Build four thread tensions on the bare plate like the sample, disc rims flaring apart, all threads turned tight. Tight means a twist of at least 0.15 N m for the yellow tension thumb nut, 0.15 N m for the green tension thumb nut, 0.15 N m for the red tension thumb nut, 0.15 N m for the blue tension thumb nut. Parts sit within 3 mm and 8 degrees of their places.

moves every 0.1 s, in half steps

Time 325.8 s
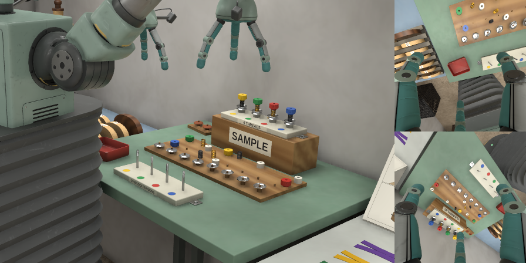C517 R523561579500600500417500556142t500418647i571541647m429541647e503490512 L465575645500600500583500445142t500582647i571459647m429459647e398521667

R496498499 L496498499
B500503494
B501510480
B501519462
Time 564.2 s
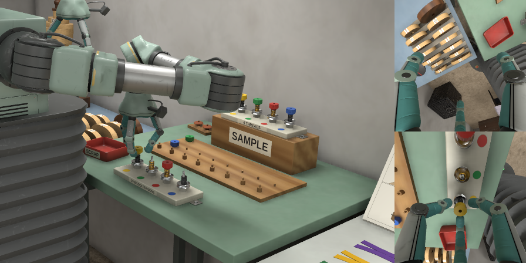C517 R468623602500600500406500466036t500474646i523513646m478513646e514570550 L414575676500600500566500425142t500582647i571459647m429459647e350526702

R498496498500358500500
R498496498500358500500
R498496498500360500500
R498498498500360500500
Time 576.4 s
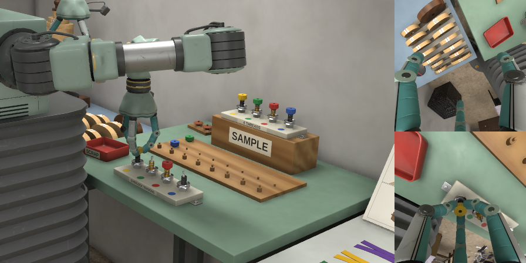C517 R468623602500600500566500425017t500484646i515507646m486510646e514551551 L414575676500600500566500425142t500582647i571459647m429459647e350527702

R499496496500640500500t500521488i470489480m527481479
R496496497500640500500
R496496497500640500500
R496496497500640500500
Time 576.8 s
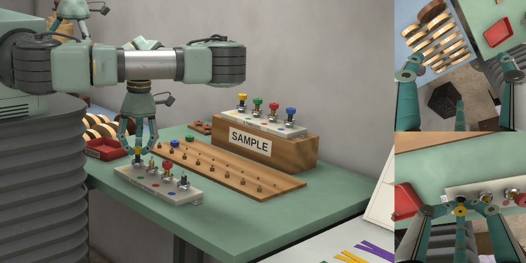C517 R468623602500600500493500400017t500484646i515507646m485509646e515558550 L415575676500600500566500425142t500582647i571459647m429459647e350527702

R496496497500640500500
R496496497500640500500
R496496497500640500500
R496496499500640500500i470490480m527481479
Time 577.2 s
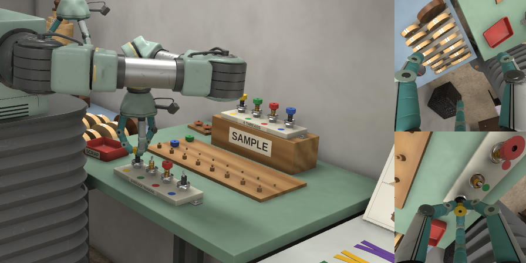C517 R468623602500600500424500435017t500484646i514507646m485509646e515565550 L415575676500600500566500425142t500582647i571459647m429459647e350527702

R496496499500640500500
R496496499500640500500
R496496499500640500500
R496496501500640500500
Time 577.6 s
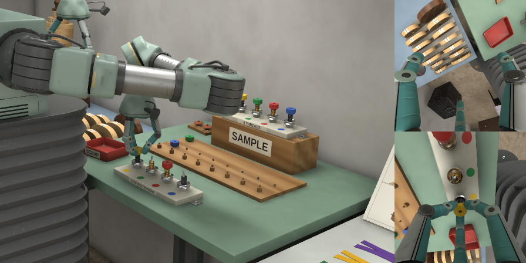C517 R468623602500600500400500498017t500484646i514508646m485509646e514572550 L415575675500600500566500425142t500582647i571459647m429459647e350527702

R498496502500640500500
R498496502500640500500
R498496502500640500500
R498496502500634500500
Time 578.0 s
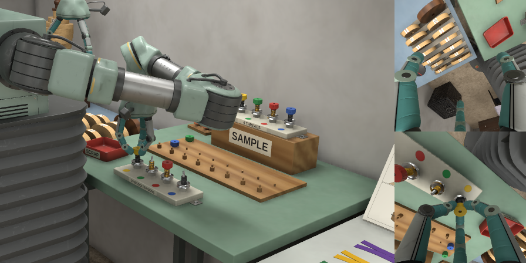C517 R467623602500600500436500577017t500484646i514508646m484508646e512580550 L414575675500600500566500425142t500582647i571459647m429459647e350527702

R500496500500598500500
R500496500
hold
hold
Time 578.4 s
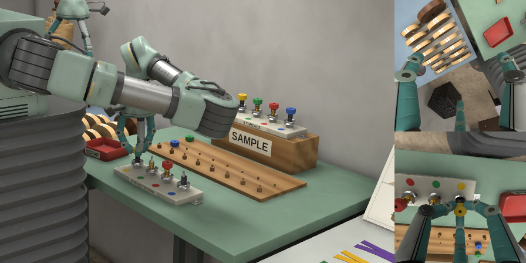C517 R467623602500600500473500596017t500484646i514508646m484508646e511584551 L414575676500600500566500425142t500582647i571459647m429459647e350527702

hold
hold
R500496500500496500500t500511495i484494492m515490492
R500496500500486500500t500499500i499500500m501500500
R500496500500448498500t500499500i501501500m499501500
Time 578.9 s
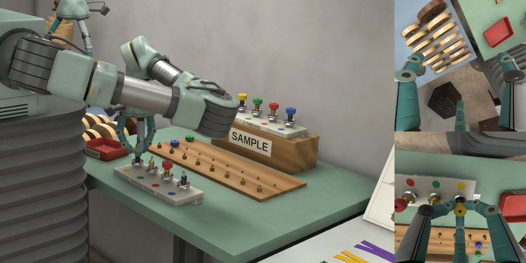C517 R467623602500600500472500596019t500483646i514508646m484509647e511584551 L414575676500600500566500425142t500582647i571459647m429459647e350527702

R500498500500406498500t500498500i502501500m498501500
R500498500500376500500t500497499i503502499m497502499
R500498500500362500500t500495500i505503500m496503500
R498498498500360502500t500495500i505503500
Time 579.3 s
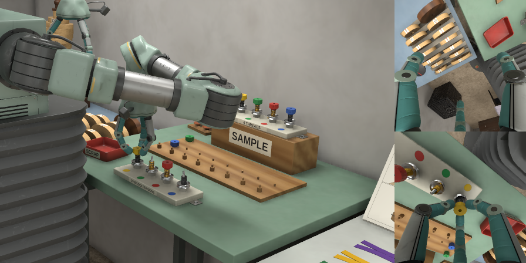C517 R468623602500600500423500564027t500479646i518511646m481511646e513577551 L414575676500600500566500425142t500582647i571459647m429459647e350527702

R499498496500358500500
R499498496500358500500
R498498498500358500500i501500500
R498496498500358500500
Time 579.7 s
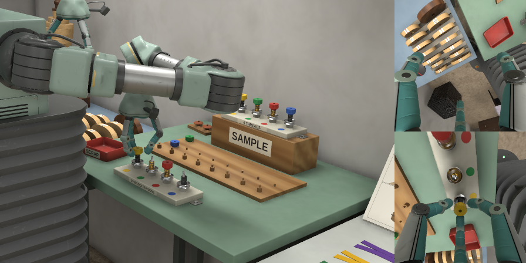C517 R468623602500600500401500490033t500475646i521513646m479512647e514569550 L414575676500600500566500425142t500582647i571459647m429459647e350527702

R498496498500358500500
R498496498500358500500
R498498498500360502500
R498498498500360502500
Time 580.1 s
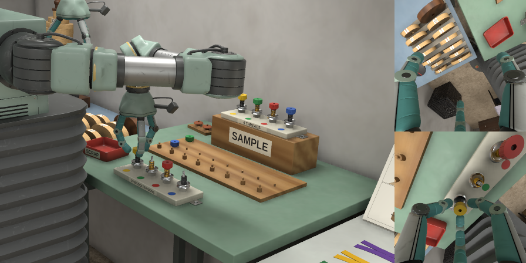C517 R467623602500600500438500421034t500475646i521512646m479512647e515562551 L414575676500600500566500425142t500582647i571459647m429459647e350527702

R500498500500358500500
R500498498500358500500
R498498498500358500500
R498498498500358500500
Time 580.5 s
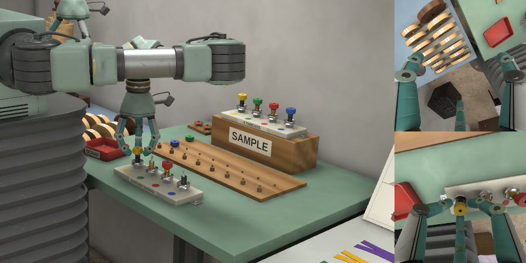C517 R468623602500600500513500401034t500475646i521512646m479512647e515555551 L414575676500600500566500425142t500582647i571459647m429459647e350527702

R498496498500358500500
R500496498500358500500
R500498498500358502500
R498498498500358502500
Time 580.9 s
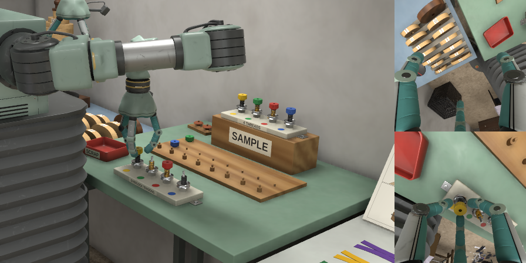C517 R467623602500600500580500440034t500475646i521512646m479512647e514548552 L414575676500600500566500425142t500582647i571459647m429459647e350527702

R498498498500358500500
R498498498500358500500
R498498498500358500500
R500498500500358500500
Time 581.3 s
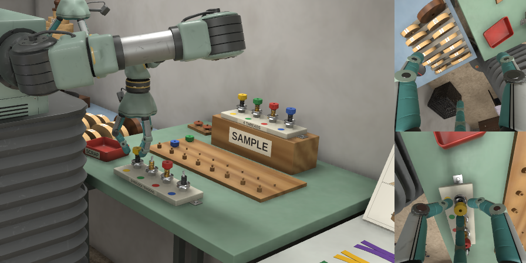C517 R467623602500600500600500506034t500475646i521512646m479512647e513542553 L414575676500600500566500425142t500582647i571459647m429459647e350527702

R500496500500358500500
R500498498500358500500
R498498498500358502500
R498498498500358502500
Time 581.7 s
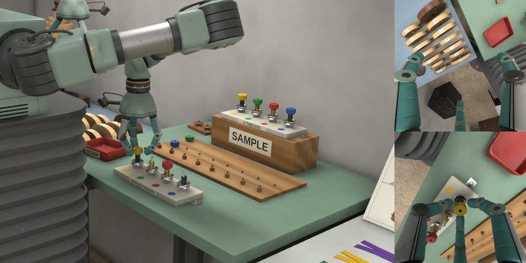C517 R468623602500600500557500582034t500475646i521512646m479512647e511537554 L414575676500600500566500425142t500582647i571459647m429459647e350527702

R498496498500366500500
R500496498500402500500
R498498498
R498498498500478500500
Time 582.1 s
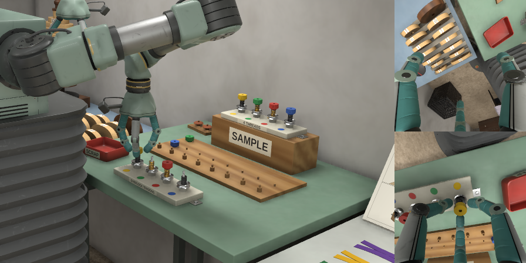C517 R467623602500600500500500600034t500475646i521512646m479512647e510533555 L414575676500600500566500425142t500582647i571459647m429459647e350527702

hold
hold
hold
R498498498500504500500t500504500i496498500m505497500
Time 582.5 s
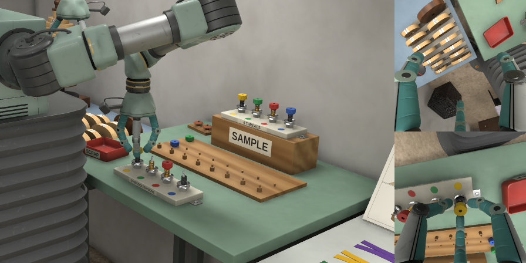C517 R467623602500600500497500600033t500475646i521512646m479512647e510533556 L414575676500600500566500425142t500582647i571459647m429459647e350527702

R498498498500506500500
R498498500500510500500t500504500i496498500m505497500
R500498500500520500500t500504500i496498500m505497500
R500498498500554500500t500504500i496498500m501500499
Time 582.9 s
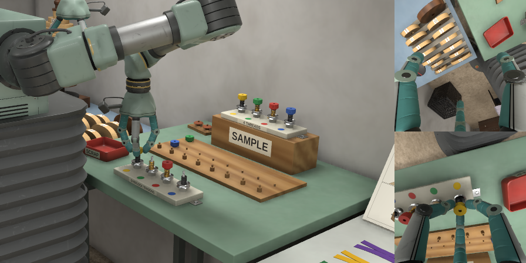C517 R468623602500600500505500600023t500481646i517510647m483510647e510533556 L414575676500600500566500425142t500582647i571459647m429459647e350527702

R498498498500592500500t500504500i496498500m500500499
R498498498500622500500t500501500i499500500m502498499
R498498498500636500500t500508496i489494494m513492494
R500498498500640498500t500515492i481489488m522487488
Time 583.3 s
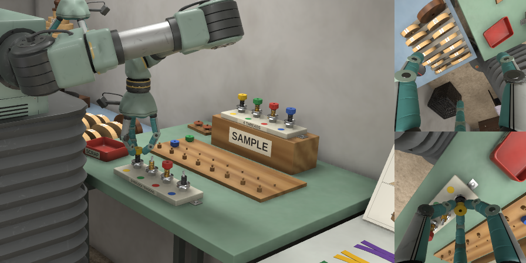C517 R467623602500600500565501576019t500482646i516508646m485509646e511537554 L414575676500600500566500425142t500582647i571459647m429459647e350527702

R498498498500642498500t500516491i479489487m522487487
R498498498502642498500t500516491i477490486m521486486
R498498498502642500500t500515493i478492488m519486488
R498498498502640500500i478493488
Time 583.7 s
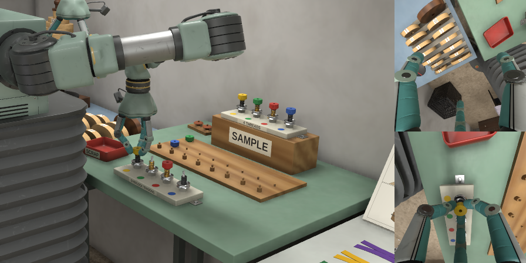C517 R467623602500600500600500507018t500483646i516506646m486510646e513543553 L414575676500600500566500425142t500582647i571459647m429459647e350527702

R498498498500640500500
R498498498500642500500
R498498498500642500500m519486488
R498498498500642500500t500517491i475492485m521484485
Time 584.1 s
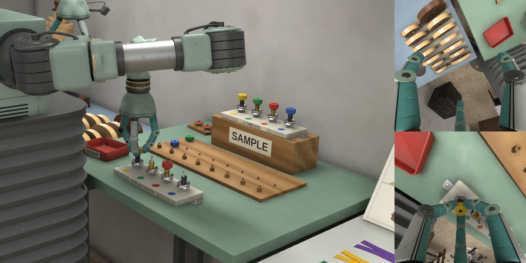C517 R467623602500600500575500433018t500483646i516507646m486509646e514550552 L414575676500600500566500425142t500582647i571459647m429459647e350527702

R498498498500642500500t500519490i472490483m524482483
R498498498500642500500t500521488i470489480m526481480
R498498498500640500500
R498498498500640500500
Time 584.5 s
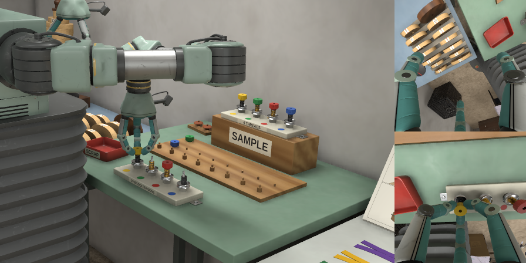C517 R468623602500600500514500401017t500484646i515507646m486509646e515557551 L415575676500600500566500425142t500582647i571459647m429459647e350527702

R498498498500640500500
R498496498500642500500
R496496497500642500500
R496498497500642500500
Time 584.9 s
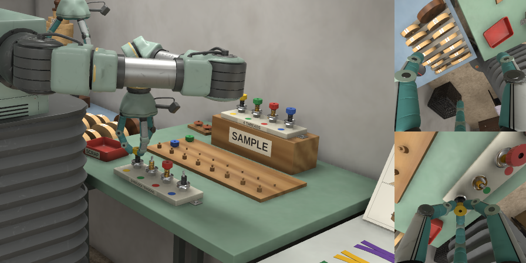C517 R468623602500600500432500427017t500484646i515507646m486509646e515564550 L415575676500600500566500425142t500582647i571459647m429459647e350527702

R496498497500640500500i470490481
R496498497498640500500
R496498499498640500500
R498496500498642500500
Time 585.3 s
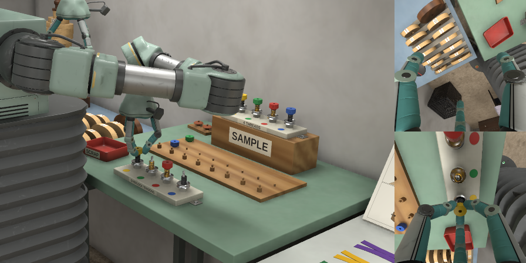C517 R468623602500600500400500497017t500483646i514507646m485508646e514571550 L414575676500600500566500425142t500582647i571459647m429459647e350527702

R498496500500642498500
R498498500500642498500
R498498500500640500500
R498498500500640500500t500519489i473492483m524483483
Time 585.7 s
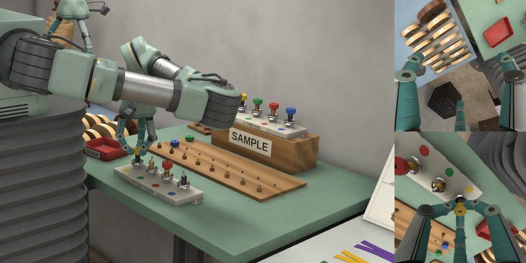C517 R468623602500600500428500569017t500484646i514507646m485508646e513579550 L414575675500600500566500425142t500582647i571459647m429459647e350527702

R498498500500634500500t500518491i474493485m523484485
R498496500500598500500t500519489i473492483m524483483
Rt500517491i476493486m523485485
Rt500519489i474491483m526484482
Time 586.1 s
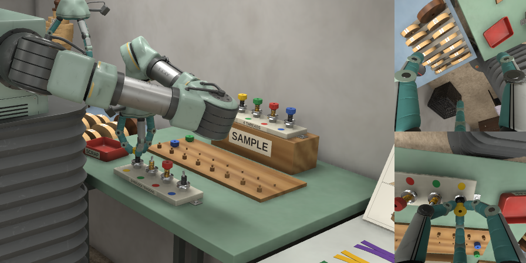C517 R467623602500600500472500596018t500484646i514508646m485508647e511584551 L414575676500600500566500425142t500582647i571459647m429459647e350527702

R500498500500506500500t500514492i479494488m521487487
Rt500517491i476493486m523485485
Rt500519489i473491483m526484482
R500498500500498500500t500510496i486495493m514491493
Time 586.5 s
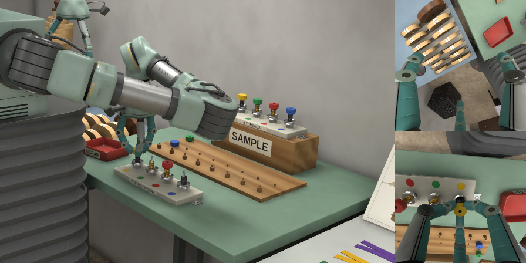C517 R467623602500600500474500596018t500483646i514508646m485508647e511585551 L414575675500600500566500425142t500582647i571459647m429459647e350527702

R500496500500494500500t500501500i500500501m501500500
R500496500500466500500t500499500i501501500m499501500
R500498498500424500500t500498500i502502500m498501500
R500498498500386500500t500497499i502502499m497502499
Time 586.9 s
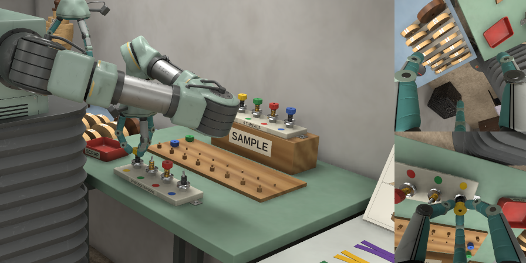C517 R468623602500600500451500587023t500480646i516510647m483509647e511583551 L414575676500600500566500425142t500582647i571459647m429459647e350527702

R498498498500366500500t500495500i505503500m495504500
R498498498500358500500i505502500m496503500
R498498498500356500500
R498498498500354500500i502501500m499501500
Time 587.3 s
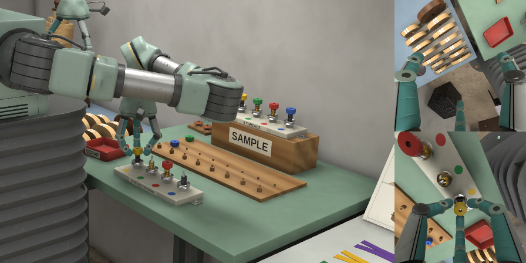C517 R468623602500600500404500527033t500476646i521512646m478512647e513575551 L414575676500600500566500425142t500582647i571459647m429459647e350527702

R498498498500354500500t500499500
R498498498500354500500
R498498498500354500500
R498498498500354500500
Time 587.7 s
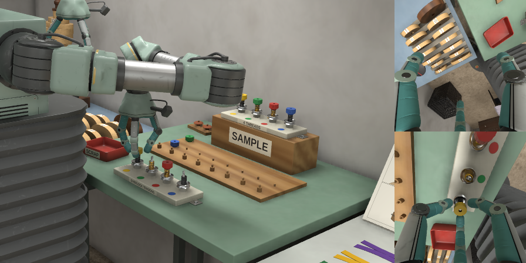C517 R468623602500600500415500447034t500475646i522513646m478513647e514567550 L414575676500600500566500425142t500582647i571459647m429459647e350527702

R498498498500354500500
R500498498500354500500
R500496498500354502500
R500496498500354500500
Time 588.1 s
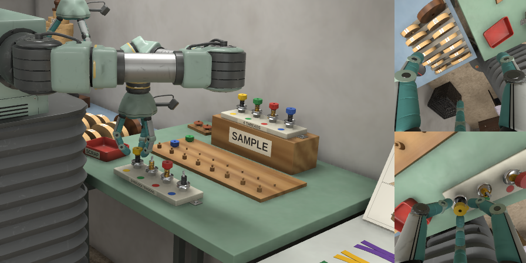C517 R468623602500600500471500404034t500475646i522513646m478513647e515559551 L414575676500600500566500425142t500582647i571459647m429459647e350527702

R498496498500354500500
R498498498500354500500
R498498498500354500500
R498498500500354500500
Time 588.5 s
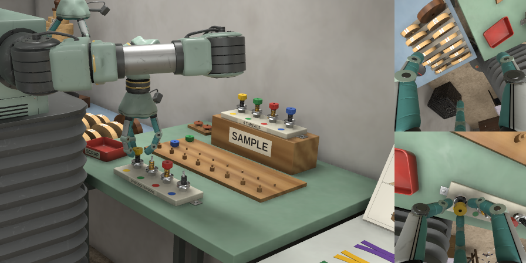C517 R468623602500600500551500414034t500475646i522513646m478513647e514552551 L414575676500600500566500425142t500582647i571459647m429459647e350527702

R498498498500354500500
R500498498500354500500
R500498498500354500500
R500498498500354500500
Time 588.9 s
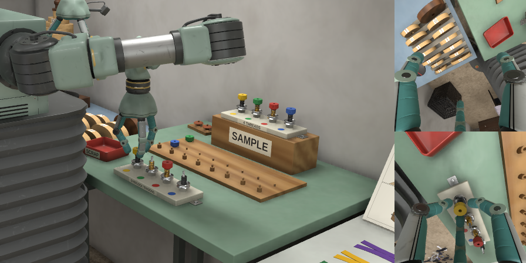C517 R468623602500600500599500489034t500475646i522513646m478513647e513546552 L414575676500600500566500425142t500582647i571459647m429459647e350527702

R498498498500354500500
R498496500500354500500
R498498498500354500500
R498498498500380500500
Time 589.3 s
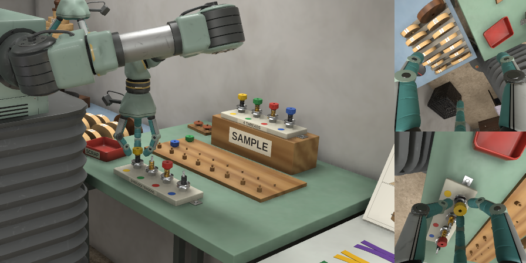C517 R468623602500600500576500565034t500475646i522513646m478513647e512540554 L414575676500600500566500425142t500582647i571459647m429459647e350527702

R500498498500424500500
R498498498500464500500
hold
hold
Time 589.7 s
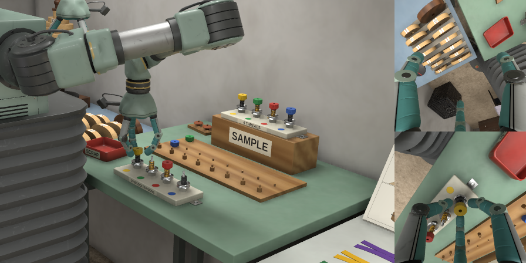C517 R468623602500600500559500581034t500475646i522513646m478513647e511538554 L414575676500600500566500425142t500582647i571459647m429459647e350527702

hold
R498498500500502500500t500504500i497498500m504498500
R498498500500506500500t500505500i496498500m505497500
R500498498500510500500i496498500
R500498498500520500500t500505500i496498500m505497500
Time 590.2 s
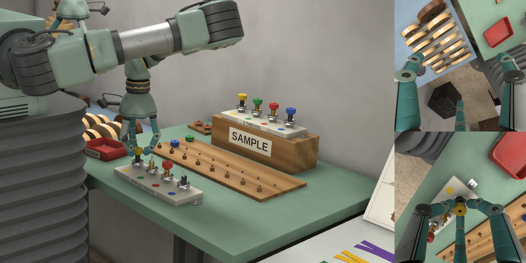C517 R467623602500600500561500579026t500479646i519511646m482510647e511538554 L414575676500600500566500425142t500582647i571459647m429459647e350527702

R500498498500556500500t500505500i496498500m505497500
R498498498500596500500t500505500i496497500m505497500
R498498498500626500500t500501500i499499500m502498499
R498498498500640500500t500509495i488493493m512492492e507532495
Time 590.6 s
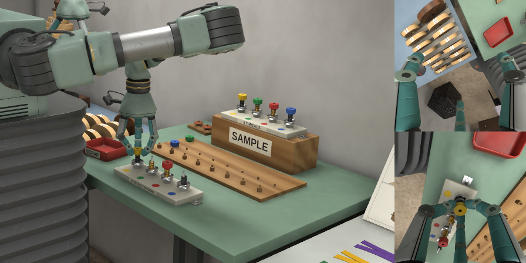C517 R468623602500600500588500547021t500482647i517509647m485510648e512541553 L414575676500600500566500425142t500582647i571459647m429459647e350527702

R498498498500644500500t500518490i478488486m522485484
R498498498500646500500t500523486i472484479m528482478
R498496500500646500500i473485481m526482480
R498496500500646500500
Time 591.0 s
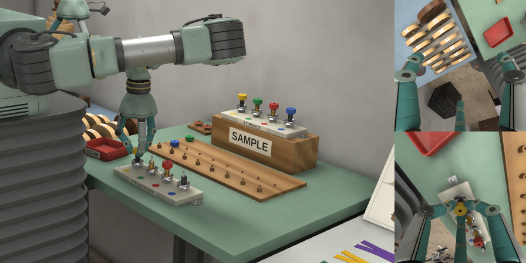C517 R468624602500600500595500468017t500484646i515509646m487510646e514547552 L415575676500600500566500425142t500582647i571459647m429459647e350526702

R498496500500646498500t500522488
R498496500500646498500m525481481
R498496498500646498500
R498496498500646500500
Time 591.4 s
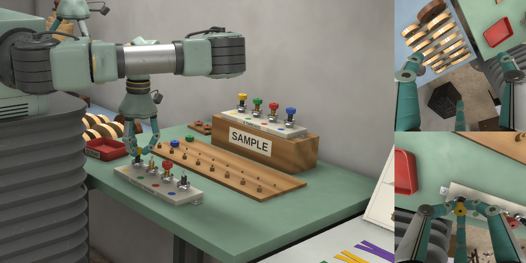C517 R468624602500600500541500409017t500484646i515509646m487510646e514554551 L414575676500600500566500425142t500582647i571459647m429459647e350526702

R498496498500646500500
R498496498500642500500
R500496498500620498500m525480480
R500496498500594498500
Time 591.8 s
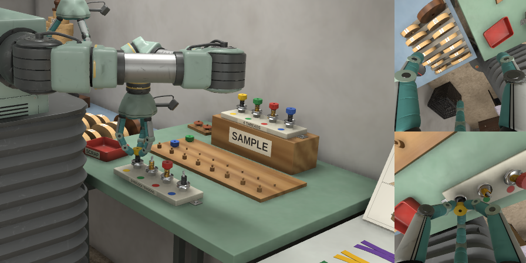C517 R467624602500600500465500406017t500483646i515507646m488510646e515561551 L414575676500600500566500425142t500582647i571459647m429459647e350526702

R500496498500574500500t500520489i475489484m520480483
R500496498500566500500t500522488i472487482m523478481
R500496498500564500500t500522487i472488481m522478481
R500496498500564500500m522477481
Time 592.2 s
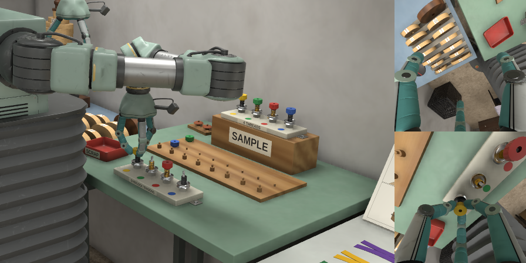C517 R467624602500600500431500428017t500483646i516507646m488510646e515564550 L414575676500600500566500425142t500582647i571459647m429459647e350526702

R500496498500562500500
R500496498500562500500
R500496498500562500500
R500496498500562500500i471489481m521475481
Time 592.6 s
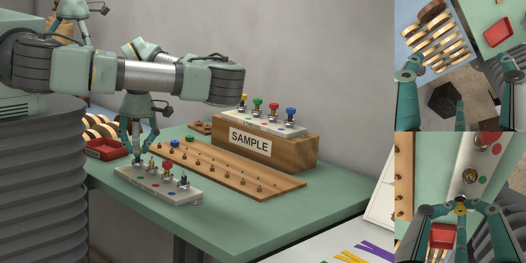C517 R467624602500600500410500455017t500483646i516507646m489511646e514568550 L414575676500600500566500425142t500582647i571459647m429459647e350526702

R501496496500564500500
R501496496500560500500i470490481m519474481
R501496496500544500500
hold
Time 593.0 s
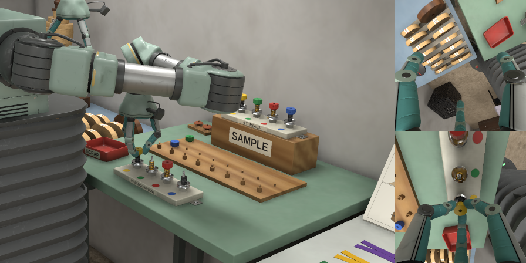C517 R467624602500600500401500483017t500483646i516506646m489511646e514571550 L414575676500600500566500425142t500582647i571459647m429459647e350526702

Rt501522487i470492481m519473480
hold
Rt501522487m518472480
hold
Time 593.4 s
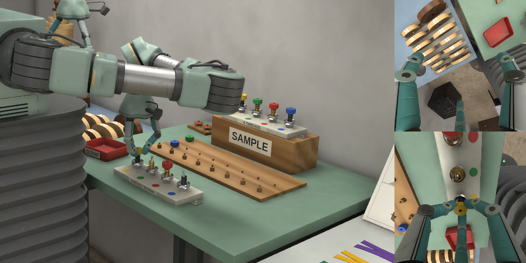C517 R467624602500600500401500490017t500483646i516506646m489511646e514571550 L414575676500600500566500425142t500582647i571459647m429459647e350526702

Rt500512494i484495492m511484491
R499494496t500501500i499500500m501500500
R499492496t500499500i501501500m499501500
R499490496t500497500i501502500m497501500
R499480496t500497499i502502499m497500499
